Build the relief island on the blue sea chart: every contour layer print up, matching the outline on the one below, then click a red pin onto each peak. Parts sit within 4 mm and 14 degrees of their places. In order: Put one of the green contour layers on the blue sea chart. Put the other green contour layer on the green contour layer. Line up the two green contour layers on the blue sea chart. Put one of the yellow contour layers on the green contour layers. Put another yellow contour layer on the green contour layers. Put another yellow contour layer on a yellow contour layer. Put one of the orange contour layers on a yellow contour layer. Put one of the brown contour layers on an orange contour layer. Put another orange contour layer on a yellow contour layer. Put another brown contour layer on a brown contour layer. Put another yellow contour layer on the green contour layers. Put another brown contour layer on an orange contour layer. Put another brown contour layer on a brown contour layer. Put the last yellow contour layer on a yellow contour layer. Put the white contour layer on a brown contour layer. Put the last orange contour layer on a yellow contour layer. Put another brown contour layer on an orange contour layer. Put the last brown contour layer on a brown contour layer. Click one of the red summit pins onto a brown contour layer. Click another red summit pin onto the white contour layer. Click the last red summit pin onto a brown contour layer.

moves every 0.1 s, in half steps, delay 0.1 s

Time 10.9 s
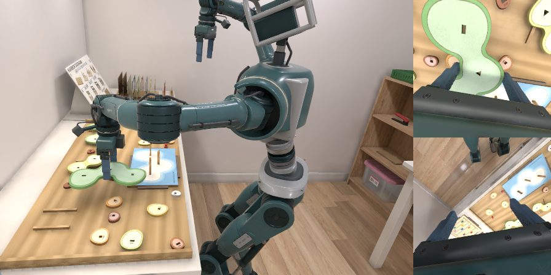C525 R507547537500600500466500406110e559506588 L441623441499600499500501600088e484554381

L568480583500590498500e477486531
L568488583500590498500e473482539
L568494583500590498500e469484549
L568498583500590500500e467490557
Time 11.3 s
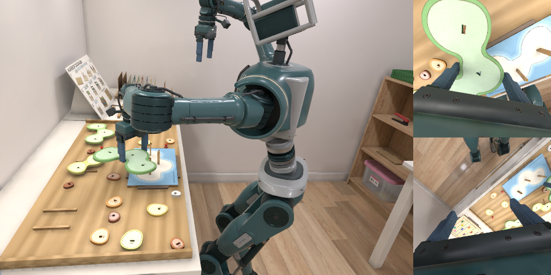C525 R507547536500600500466500406110e559505589 L455619459499600500563501578088e479551388

L564500577500584500500e469492559
L555502567500574498500e473494557
L543506551502556498500
L531510535502540500500
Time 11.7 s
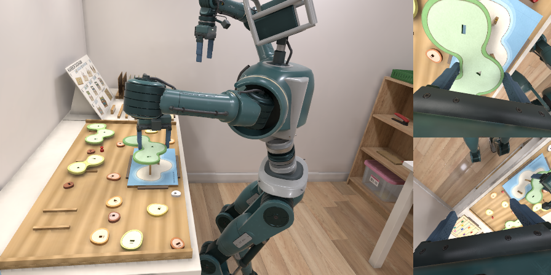C525 R507547537500600500466500406110e559505589 L469619475499600499596501527088e473549401

L516508518500520500500
L504502506
hold
hold
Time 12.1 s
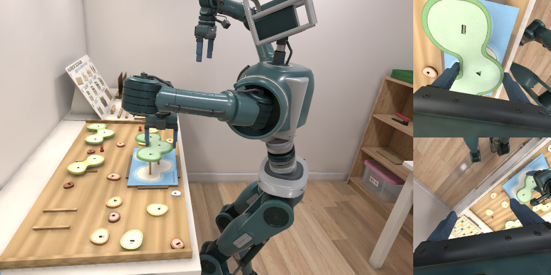C525 R507547537500600500466500406110e559505589 L473620479500600500600500508088e471549406

L498500500500500500500
L498502502
L500506502
L500510500
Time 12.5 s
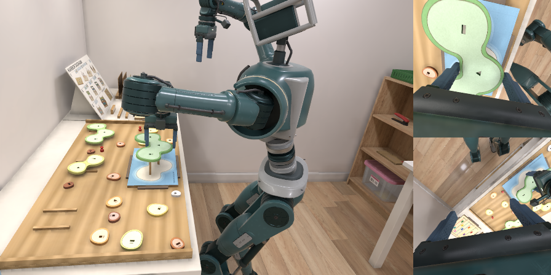C525 R507547537500600500466500406110e559505589 L473620480500600500600500508088e471549406

L500512500
L500512500
hold
hold
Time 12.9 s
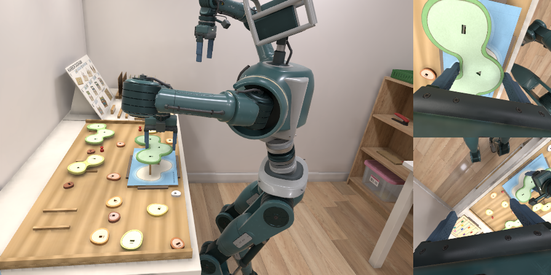C525 R507547537500600500466500406110e559505589 L473623480500600500600500508088e470551406

hold
L500502500
L500506500
L500510500
L500512500
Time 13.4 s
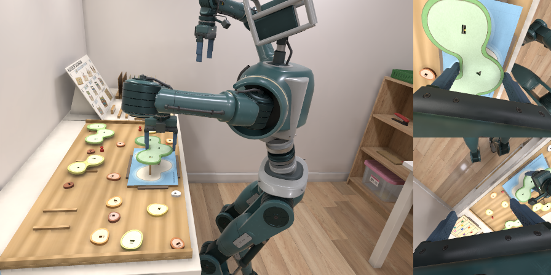C525 R507547536500600500466500406110e559505589 L473624480500600499600500508088e470551407

hold
hold
hold
L500524500
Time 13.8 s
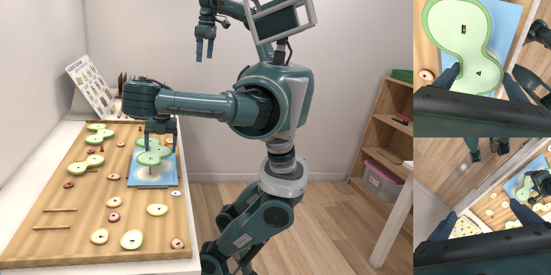C525 R507547537500600500466500406110e559505589 L473625480500600500600500508088e470552406

L500548502
L500560502
L500556500e496524508
Re500500500 L500538500e496512506
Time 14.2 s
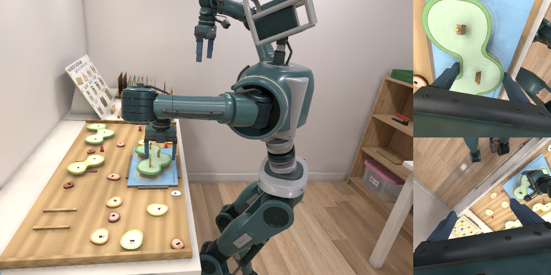C525 R507547536500600500466500406110e559505589 L473635480500600500600500508088e469556408

L500518500500500500516
L500506500
hold
hold
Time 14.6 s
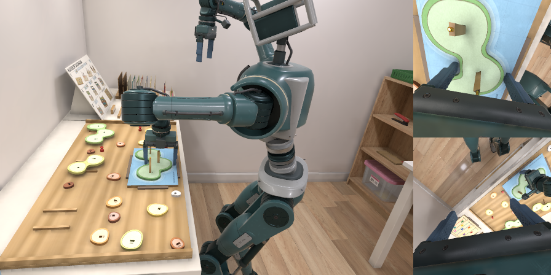C525 R507547536500600500466500406110e559505589 L473639480500600500600500508101e469558409

L500496500
L500484500
L500466500
L500444500
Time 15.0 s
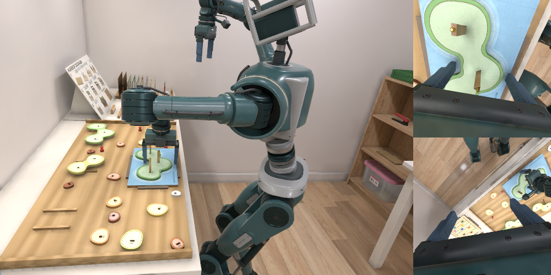C525 R507547537500600500466500406110e559505589 L473636480500600500600500508104e469557409

L500428500
L500422500
L500426500e508462492
L500440500e508464492
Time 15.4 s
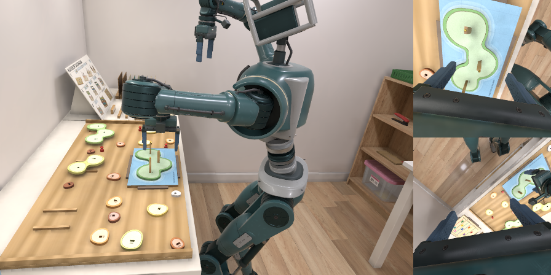C525 R507547537500600500466500406110e559505589 L473621480500600500600500508104e470551406

L500456500
L500476500
hold
hold
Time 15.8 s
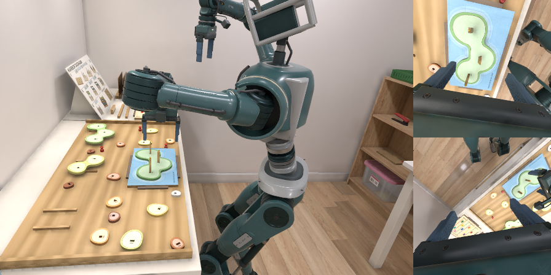C525 R507547537500600500466500406110e559506589 L473613480500600500600500508104e472546405

hold
B500500503
B500500511
B500500522
B500500534
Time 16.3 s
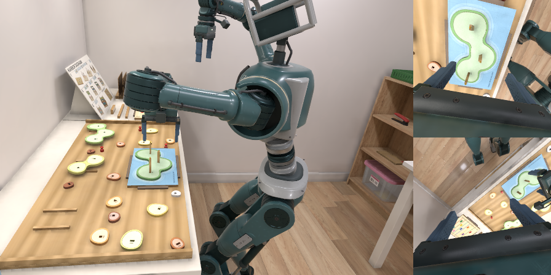C525 R506547535500600500468500405110e558506588 L473613477500600500599500510104e473546404

B500500546
B500500556
B501500563
B501500569
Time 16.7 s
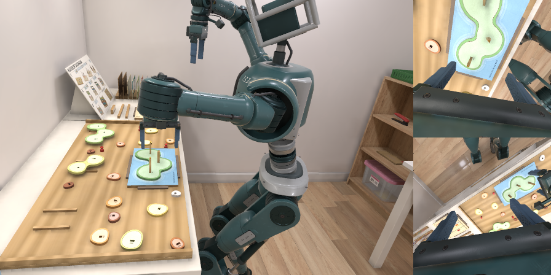C525 R498547525500600500482500402110e544506585 L475613463500600500597500525104e483546391

B501501574
B500501578
B500500579
B501500578
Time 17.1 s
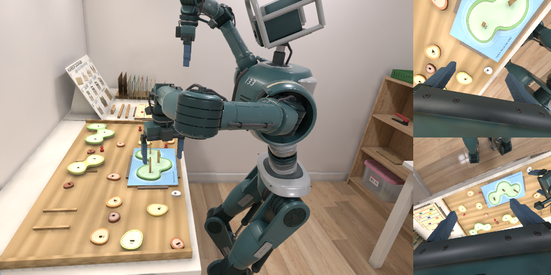C525 R490547506500600501505501400110e522506576 L481613441500600500589500546104e505546373

B501500575
B501500570
B500500564
B500501556
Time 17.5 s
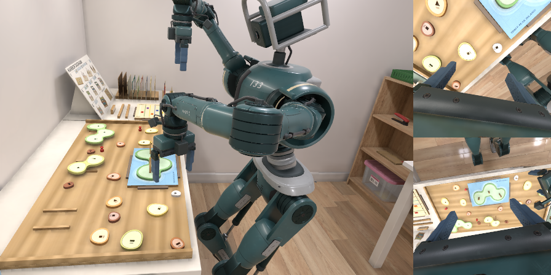C525 R486547487500600501526501404110e502506562 L492613421500600500577500564104e530546361

B500501546
B501500536
B501500525
B500500512
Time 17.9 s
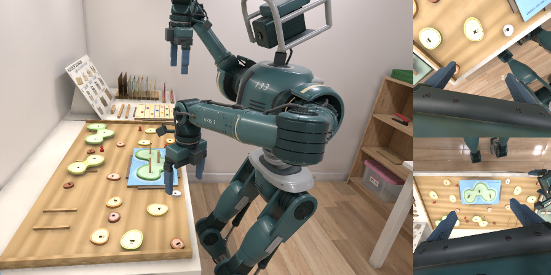C525 R486547475500600501539501408110e491506550 L500613411500600500568500574104e548546355

hold
hold
hold
hold
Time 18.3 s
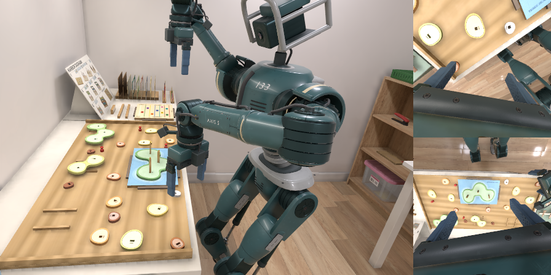C525 R486547475500600500540500408110e489506549 L501613410500600500567500574104e551546355

hold
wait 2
R490500498498504498500
R466502493494516496500
R430508490488532494500
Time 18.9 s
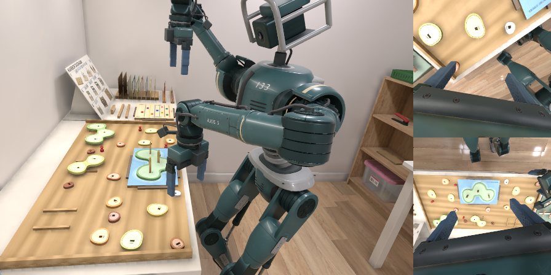C525 R486547474500600500539500408110e489506549 L501613410500600500567500574104e551546355

R394518492484546492500e466540509
R362532505484560488500e456554513
R334554524484574486500e454564517
R315578550488586488500e458570521
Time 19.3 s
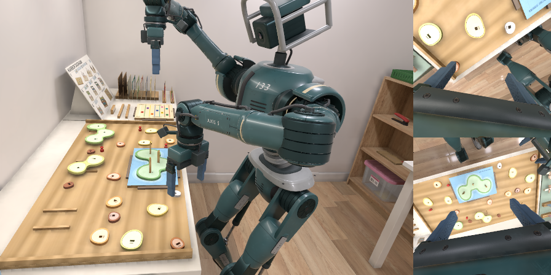C525 R465551473505599489507488401110e482514550 L501613410500600500567500574104e551546355

R308604582496594490500e462576523
R317626616502596490500e467578525
R337642646510594492500e475580529
R368644667516588494500
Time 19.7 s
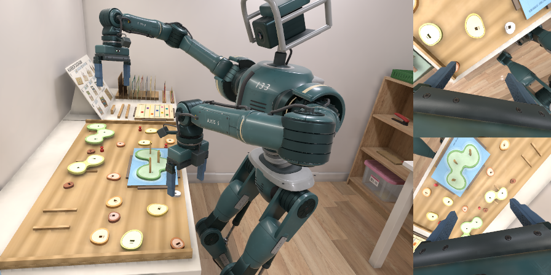C525 R425572489504598481443486419110e474529554 L501613410500600500567500574104e551546355

R402634670520578496500
R436612659522564498500
R461586631520550500500
R480556592514534502500
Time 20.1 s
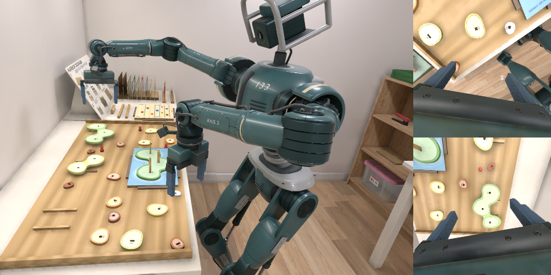C525 R403600524501600493407498462110e471543559 L501613410500600500567500574104e551546355

R491528548508516502500
hold
R500500500
hold
